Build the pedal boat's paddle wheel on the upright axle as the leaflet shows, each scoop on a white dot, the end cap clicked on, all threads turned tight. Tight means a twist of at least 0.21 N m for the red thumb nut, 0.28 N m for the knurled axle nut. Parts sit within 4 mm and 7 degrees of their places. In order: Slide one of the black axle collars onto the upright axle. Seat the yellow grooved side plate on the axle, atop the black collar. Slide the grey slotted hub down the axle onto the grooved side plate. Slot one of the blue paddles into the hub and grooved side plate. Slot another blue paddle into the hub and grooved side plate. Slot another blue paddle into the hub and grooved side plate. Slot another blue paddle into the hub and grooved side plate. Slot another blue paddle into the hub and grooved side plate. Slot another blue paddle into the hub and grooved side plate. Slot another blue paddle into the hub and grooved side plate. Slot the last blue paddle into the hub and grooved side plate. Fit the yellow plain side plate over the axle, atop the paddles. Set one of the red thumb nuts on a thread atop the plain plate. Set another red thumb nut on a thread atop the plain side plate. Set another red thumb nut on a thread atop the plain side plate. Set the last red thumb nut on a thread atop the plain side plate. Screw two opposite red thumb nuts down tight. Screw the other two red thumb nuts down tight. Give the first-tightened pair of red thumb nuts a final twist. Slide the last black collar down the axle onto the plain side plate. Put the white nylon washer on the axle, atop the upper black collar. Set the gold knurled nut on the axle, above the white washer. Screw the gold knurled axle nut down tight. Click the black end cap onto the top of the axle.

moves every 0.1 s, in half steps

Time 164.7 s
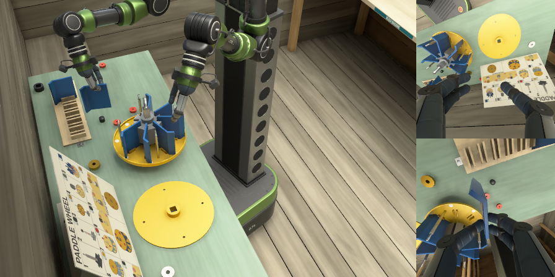C545 R402750559521596517482486597001t500491644i512509646m488509646e446706629 L474710484465594500501500400052t500535645i512466646m488466647e532707560

R596454422499516498500
R596456422499516498500
R597458424499516498500
R587470431497514499500t500520489
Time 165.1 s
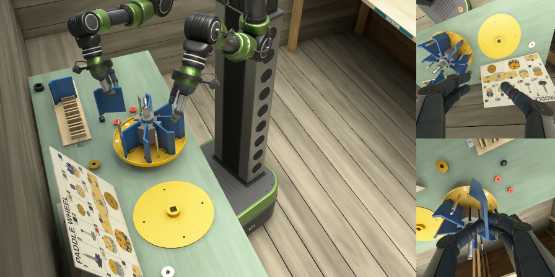C545 R418743546523596515491486599001t500491644i512509646m488509646e449705626 L474710484465594500501500400052t500535645i512466646m488466647e532707560

R575482443497512499500
R549492464
hold
R509498496
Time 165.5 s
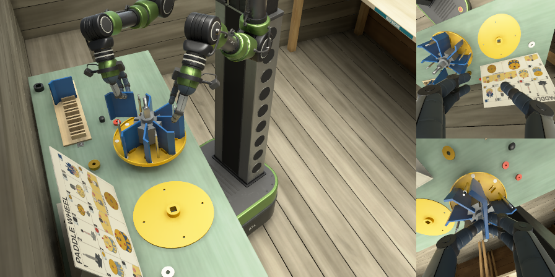C545 R427741538524596513496487599001t500491644i512509646m488509646e450705624 L474710484465594500501500400052t500535645i512466646m488466647e532707560

hold
hold
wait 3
R500498504
hold
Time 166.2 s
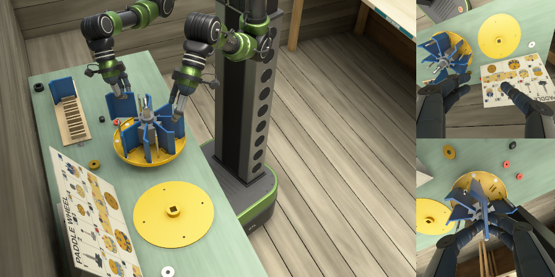C545 R427741538524596513496487599001t500491644i512509646m488509646e450705624 L474710484465594500501500400052t500535645i512466646m488466647e532707560

hold
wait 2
R501506502501500502500
R500512500502502504500
R500514500
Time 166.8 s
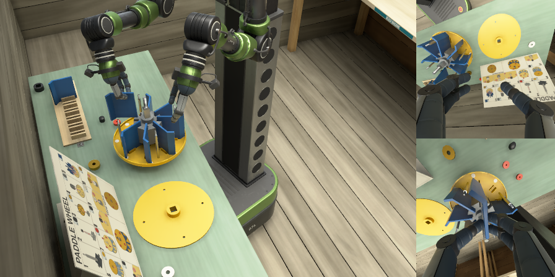C545 R427742538524596513497487599001t500491644i512509646m488509646e450705624 L474710484465594500501500400052t500535645i512466646m488466647e532707560

R501510502
R501506502498500501500
hold
hold
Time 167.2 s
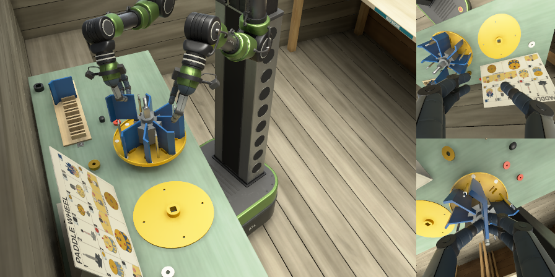C545 R427744538523596513497487599001t500491644i512509646m488509646e451705624 L474710484465594500501500400052t500535645i512466646m488466647e532707560

hold
R499504503
R499510503
R499522503
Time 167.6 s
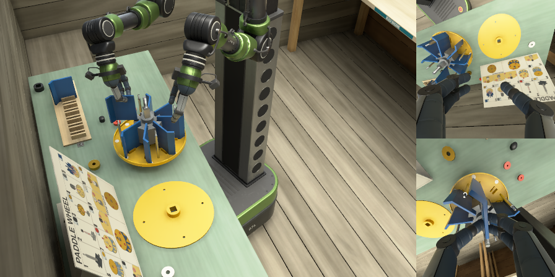C545 R427745538523596513497487599001t500491644i512509646m488509646e451705624 L474710484465594500501500400052t500535645i512466646m488466647e532707560

R500530504
R502524504
hold
Rt500520490i500482491m500484492
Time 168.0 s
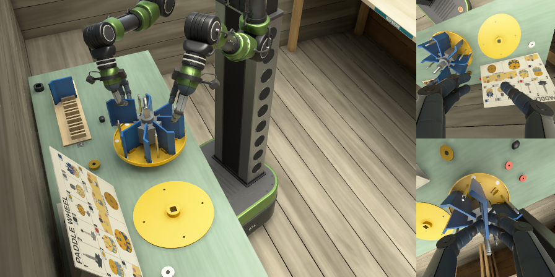C545 R427749538523596513497487599001t500491644i512509646m488509646e451706625 L474710484465594500501500400052t500535645i512466646m488466647e532707560

R501500502
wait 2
R501518502
R501540502
R502558504
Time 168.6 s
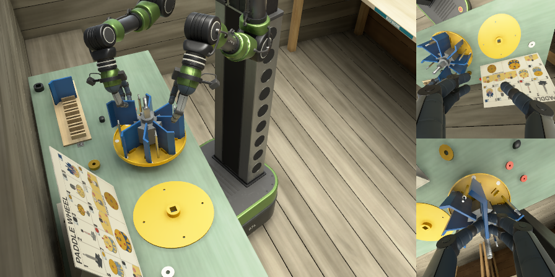C545 R427751538523596513497487599001t500491644i512509646m488509646e451706625 L474710484465594500501500400052t500535645i512466646m488466647e532707560

R502564504
R500564504
R501562502
R501550502
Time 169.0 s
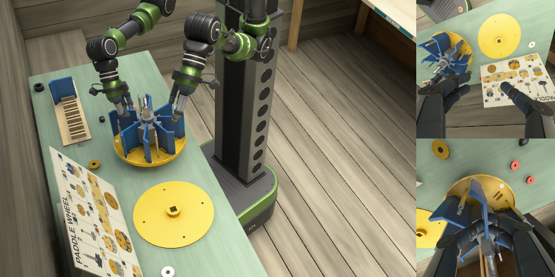C545 R427761538523596513497487599001t500491644i512509646m488509646e451706626 L474710484465594500501500400052t500535645i512466646m488466647e532707560

R505536502
R504524503
R504518503
hold
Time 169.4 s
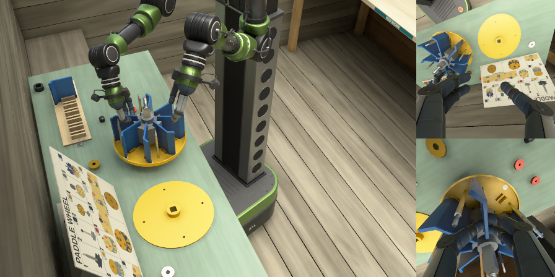C545 R427767538523596513497487599001t500491644i512509646m488509646e452706626 L474710484465594500501500400052t500535645i512466646m488466647e532707560

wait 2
Rt500515493i500486494m500487494
R501500502t500505498i500495498m500496498
R501498502t500499500i500501500m500501500
Rt500498500i500502500m500502500
Rt500497500i500503500m500503500
Rt500496500i500504500m500504500
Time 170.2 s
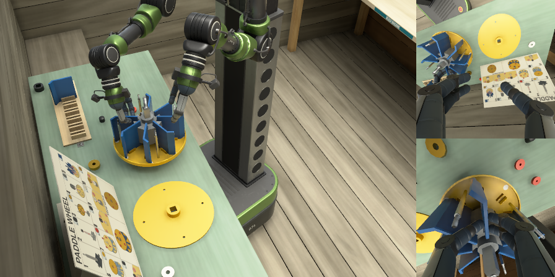C545 R427768538523596513497487599006t500488645i512512646m488512646e451706626 L474710484465594500501500400052t500535645i512466646m488466647e532707560

Rt500493500i500506500m500506500
Rm500504500
hold
hold
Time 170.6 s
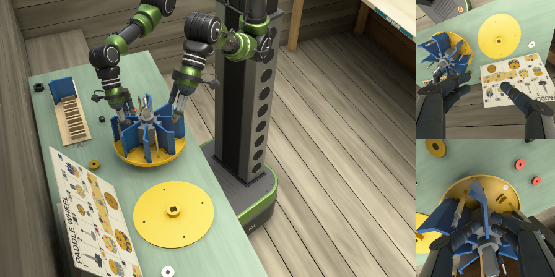C545 R427768538523596513497487599018t500482645i512517646m488517646e452706626 L474710484465594500501500400052t500535645i512466646m488466647e532707560

R498458505t500498501i500502500m500502501
R492424511
R467416533500496500500
R440440559502490499500m500501500
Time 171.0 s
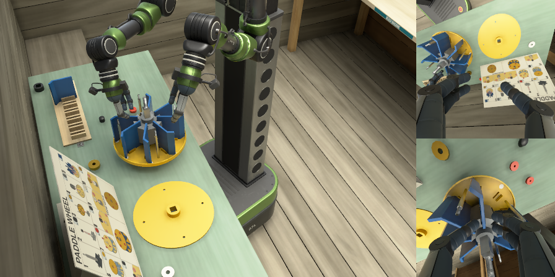C545 R426759539523597513497488599021t500480646i512519646m488518647e452706627 L474710484465594500501500400052t500535645i512466646m488466647e532707560

R410474586502486499500
R394498603502482499500
R385514612502482499500
R384520614502482499500
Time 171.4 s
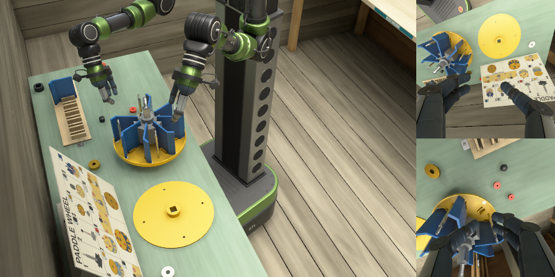C545 R410756554522596515488487598022t500480646i512519646m488519647e450706630 L474710484465594500501500400052t500535645i512466646m488466647e532707560

R382522615502482499500
R381520613500482500500
R381520613501480502500
R381520613501480502500
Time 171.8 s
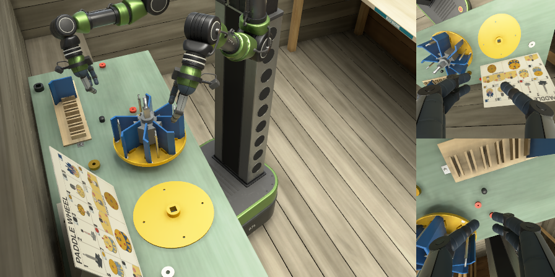C545 R390760573521596517478488597022t500480646i512519646m488519647e444706631 L474710484465594500501500400052t500535645i512466646m488466647e532707560

R382522615503480501500
R381520613503482501500
R381520613503482501500
R384522610501482502500
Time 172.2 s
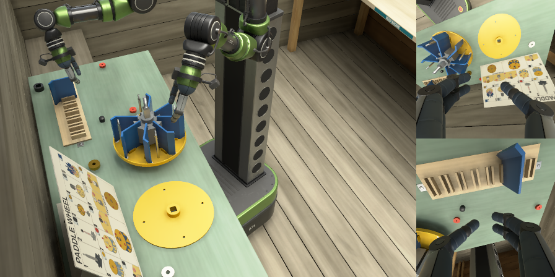C545 R370764592519596520468487594022t500480646i512519646m488519647e433703631 L474710484465594500501500400052t500535645i512466646m488466647e532707560

R398532599500484500500
R417538583500486500500
R450530552
R475516527
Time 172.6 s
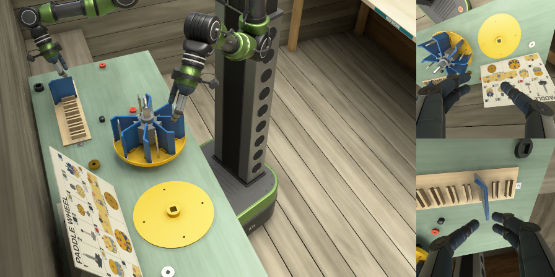C545 R354770606518596521460488591022t500480646i512519646m488519647e420698632 L474710484465594500501500400052t500535645i512466646m488466647e532707560

hold
hold
hold
hold
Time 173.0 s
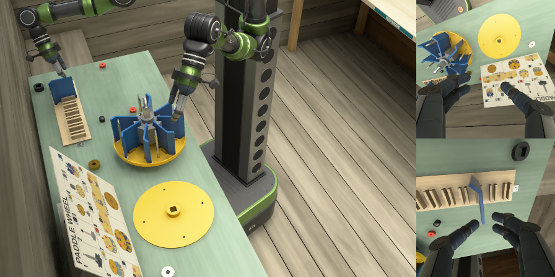C545 R353770607517596521460487591022t500480646i512519646m488519647e419698632 L474710484465594500501500400052t500535645i512466646m488466647e532707560

hold
hold
R502498499
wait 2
R503514496
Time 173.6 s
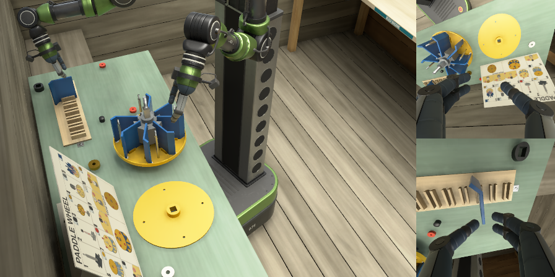C545 R353770607517596521460487591022t500480646i512519646m488519647e419698632 L474710484465594500501500400052t500535645i512466646m488466647e532707560

R503528496501500502500
R503542496
R502542499t500501500
R502534499500500500500t500504498i500498499m500497499
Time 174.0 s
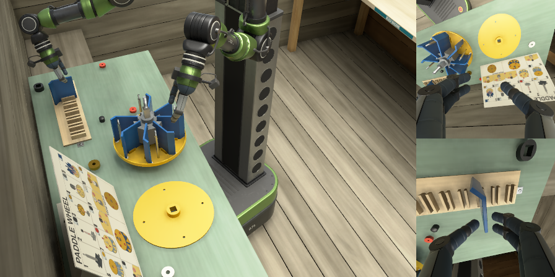C545 R353776606517596522460487591021t500480646i512519646m488519647e418697631 L474710484465594500501500400052t500535645i512466646m488466647e532707560

R503522501t500502500i500498500m500498500
R503512501t500503499m500498499
Rt500505499i500496499m500496499
Rt500499500i500499500m500500501
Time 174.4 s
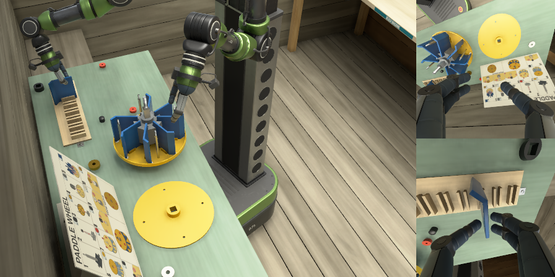C545 R354779606517596522460487591013t500485644i512516646m488515646e416696631 L474710484465594500501500400052t500535645i512466646m488466647e532707560

Rt500502501i500497501m500498501
Rt500502501i500497501m500497501
Ri500496501m500495500
Rt500505500i500494500m500494500
Rt500505500i500494500m500494500
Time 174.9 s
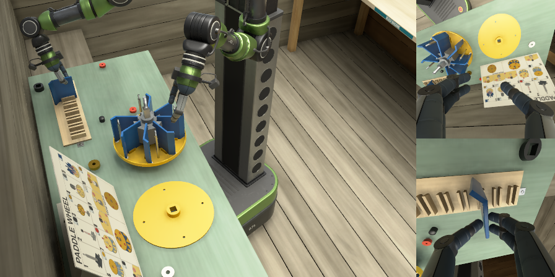C545 R353779606517596522460487591007t500487645i512512647m488512647e416696631 L474710484465594500501500400052t500535645i512466646m488466647e532707560

Rt500505500i500494499m500494499
Rt500501499i500498499m500498499
Rt500509495i500492496m500492496
Rt500517490i500486493m500486493
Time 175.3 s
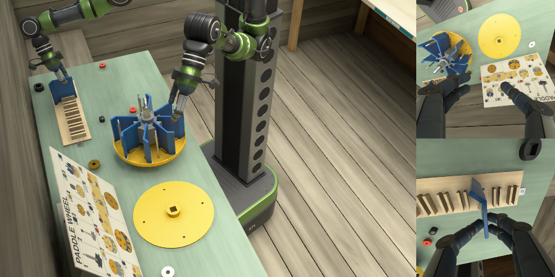C545 R353779606517596522460487591002t500490645i512509647m488509647e416696631 L474710484465594500501500400052t500535645i512466646m488466647e532707560

Rt500523487i500482491m500482491
Rt500521489
hold
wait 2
R505464497497490512500
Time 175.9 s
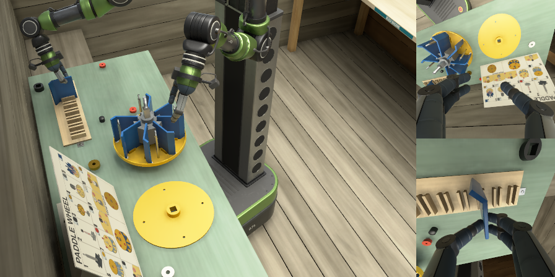C545 R353779606517596522460487591001t500491644i512509646m488509646e416696631 L474710484465594500501500400052t500535645i512466646m488466647e532707560

R514436496490478527500
R528428494484456545500
R540442492480438560500
R550458488481422567500
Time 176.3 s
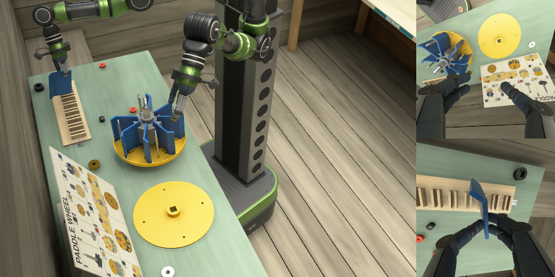C545 R356769605487598513442482580001t500491644i512509646m488509646e433703635 L474710484465594500501500400052t500535645i512466646m488466647e532707560

R552466484483414568500
R551470481486408564500
R552472478489404561500
R553472477493400556500
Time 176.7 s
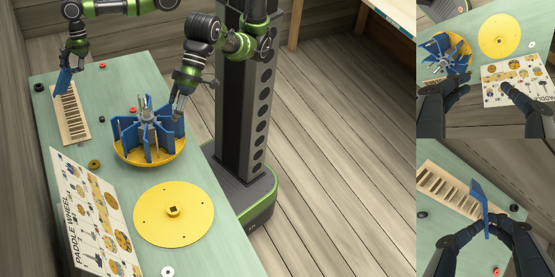C545 R364764601452587488419461544001t500491644i512509646m488509646e456707641 L474710484465594500501500400052t500535645i512466646m488466647e532707560

R557472475496400553500
R560470472498398552500
R561470469500398551500
R563472464503396549500
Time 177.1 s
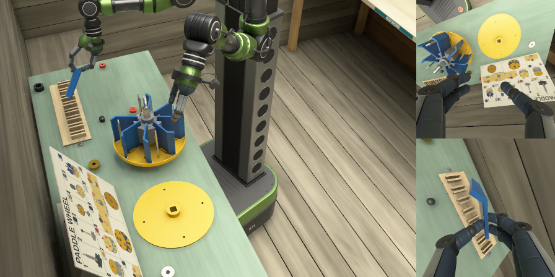C545 R373759596444570456422437497001t500491644i512509646m488509646e471707646 L474710484465594500501500400052t500535645i512466646m488466647e532707560

R564472461504396547500
R565474459506394546500
R564472457508394545500
R565474456508394545500
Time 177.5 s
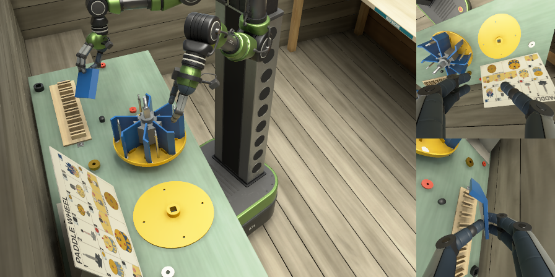C545 R384754588463560429457421456001t500491644i512509646m488509646e478705649 L474710484465594500501500400052t500535645i512466646m488466647e532707560

R563474455510396544500
R564476452510396544500
R563474451510396544500
R563476451510394544500
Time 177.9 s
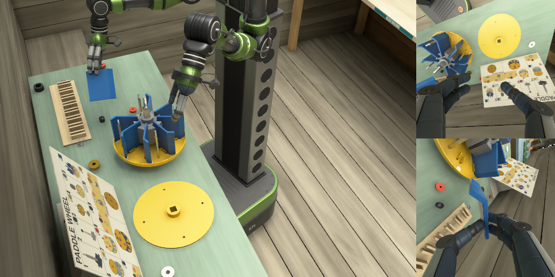C545 R395750579495559419509420441001t500491644i512509646m488509646e478705651 L474710484465594500501500400052t500535645i512466646m488466647e532707560

R562476449511394543500
R562476449511394543500
R561476447511396543500
R561476447510396544500
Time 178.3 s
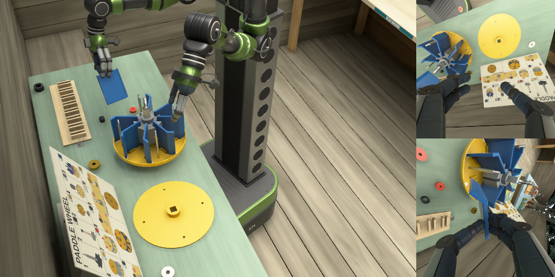C545 R406747571526567430560432458001t500491644i512509646m488509646e473706651 L474710484465594500501500400052t500535645i512466646m488466647e532707560

R563478446510396544500
R563478446508396545500
R564478448508396545500
R565476445508396545500
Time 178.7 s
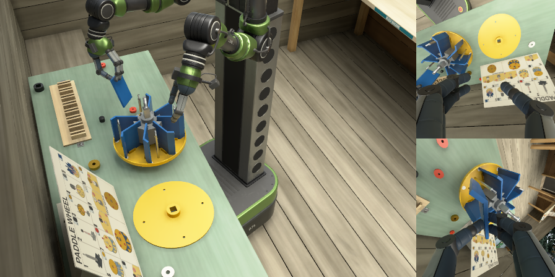C545 R416744562542579455589454501001t500491644i512509646m488509646e467707650 L474710484465594500501500400052t500535645i512466646m488466647e532707560

R565478445507398548500
R567478444505398548500
R567480446505400548500
R561488451505410544500
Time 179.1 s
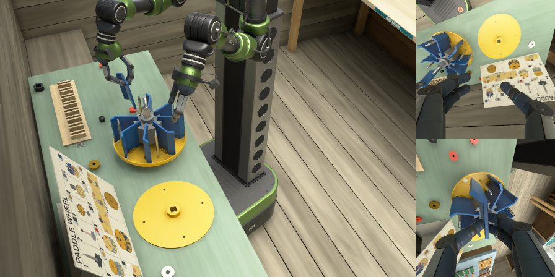C545 R427741553536592483583477551001t500491644i512509646m488509646e462707646 L474710484465594500501500400052t500535645i512466646m488466647e532707560

R551500458504424536500
R534504473502450523500
hold
hold
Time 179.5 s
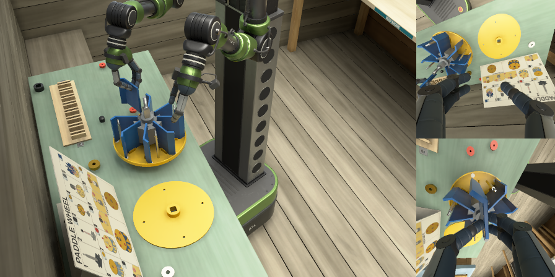C545 R432742549526596493568486572001t500491644i512509646m488509646e460707643 L474710484465594500501500400052t500535645i512466646m488466647e532707560

hold
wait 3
R502500504
hold
hold
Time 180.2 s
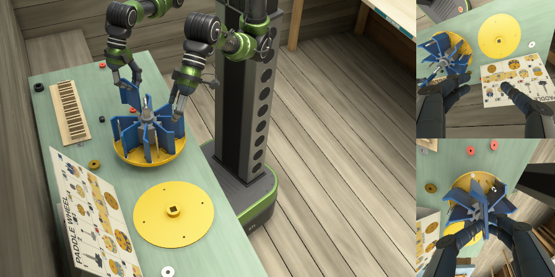C545 R432742549527596493567487573001t500491644i512509646m488509646e460707644 L474710484465594500501500400052t500535645i512466646m488466647e532707560

hold
R499502503502500499500t500519490i500482491
R497508504503498496500
R496510502
R499510503
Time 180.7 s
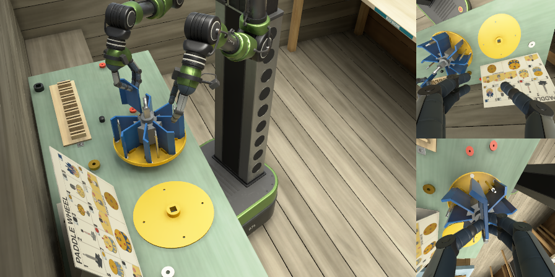C545 R432743549528596494567485573001t500491644i512509646m488509646e460707643 L474710484465594500501500400052t500535645i512466646m488466647e532707560

hold
R501502502
hold
hold
R501504502
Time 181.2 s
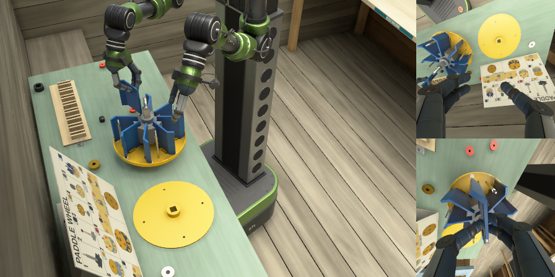C545 R432744549528596494567484573001t500491644i512509646m488509646e460707643 L474710484465594500501500400052t500535645i512466646m488466647e532707560

R501512502
R501522502
R501530502
R501524502
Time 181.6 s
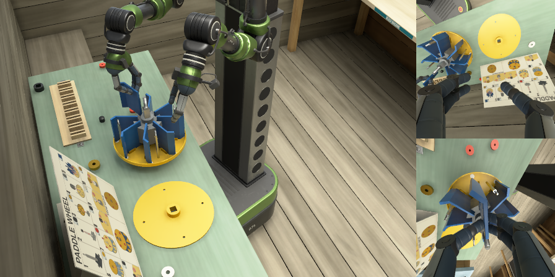C545 R432747549528596495567484573001t500491644i512509646m488509646e460707644 L474710484465594500501500400052t500535645i512466646m488466647e532707560

hold
hold
hold
hold
R501520502
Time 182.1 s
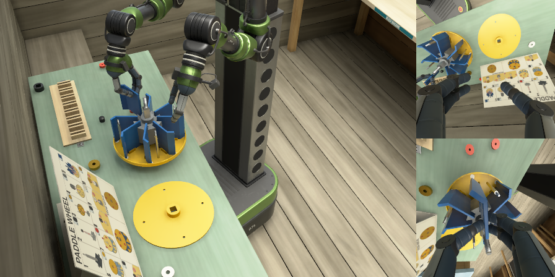C545 R432749549528596494567484573001t500491644i512509646m488509646e460707644 L474710484465594500501500400052t500535645i512466646m488466647e532707560

R501540502
R501558502
R501562502
R502564504
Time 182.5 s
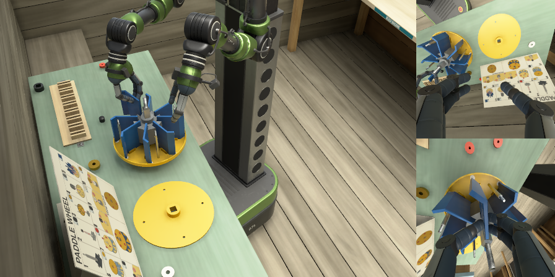C545 R432757549529596495566484573001t500491644i512509646m488509646e460707645 L474710484465594500501500400052t500535645i512466646m488466647e532707560

R502562504
R503550501
R504538498
R504524498
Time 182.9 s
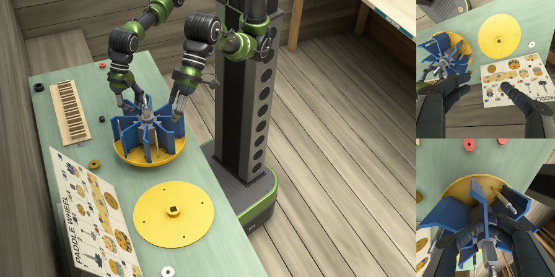C545 R432766549529596495566484573001t500491644i512509646m488509646e460707645 L474710484465594500501500400052t500535645i512466646m488466647e532707560

R503518501
R501510502
hold
hold
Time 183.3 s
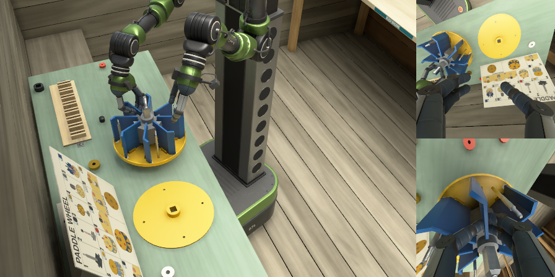C545 R432768549528596494567485573001t500491644i512509646m488509646e460707645 L474710484465594500501500400052t500535645i512466646m488466647e532707560

hold
Rt500510496i500490496m500491496
R501498502t500499500i500499500m500499500
Rt500498500i500501500m500501500
R501496502t500498500i500503500m500503500
Rt500497500i500504500m500504500
Rt500494500i500507500m500507500
hold
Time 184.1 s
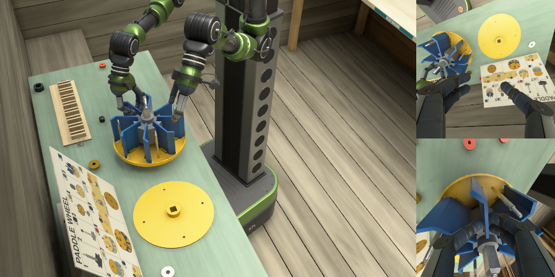C545 R432768549528596494567485573011t500486645i512514647m488514647e460707645 L474710484465594500501500400052t500535645i512466646m488466647e532707560

Rt500496501
hold
hold
R494476507500504500500 L499532494499502498500t500504500i500496501m500496500
